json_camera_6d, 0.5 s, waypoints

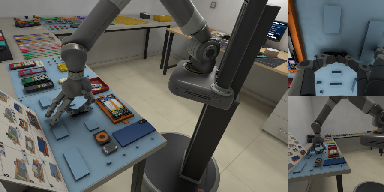R -289 70 771, -14 84 53, -78 24 -58, 0, tips 0 -12 158, 30 116 164, 0 9 160, -30 116 164. Base. Camera 534, 10 -82 -56
{"arm": {"position": [-0.289, 0.070, 0.771], "rotation": [0.614, 0.495, -0.614, -0.776, 0.239, -0.583], "gripper": 0.000, "thumb": [0.000, -0.012, 0.158], "index": [0.030, 0.116, 0.164], "middle": [0.000, 0.009, 0.160], "ring": [-0.030, 0.116, 0.164]}, "base": [0.000, 0.000, 0.000]}

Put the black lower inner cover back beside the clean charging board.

{"arm": {"position": [-0.287, 0.051, 0.759], "rotation": [0.614, 0.496, -0.614, -0.776, 0.238, -0.584], "gripper": 0.000, "thumb": [0.000, -0.004, 0.152], "index": [0.030, 0.101, 0.174], "middle": [0.000, -0.006, 0.151], "ring": [-0.030, 0.101, 0.174]}, "base": [0.000, 0.000, 0.000]}
